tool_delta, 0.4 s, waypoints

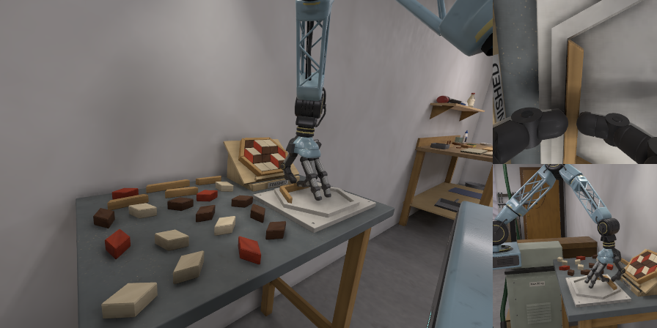R 199 256 770, -2 100 3, 59 3 -80, 7, tips 0 -19 158, 30 107 170, 0 12 160, -30 113 167. Base. Camera 295, 2 24 97, 100 -7 0

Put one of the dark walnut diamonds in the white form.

R500500498500500500524t500488501i500516489m500514500r500510492
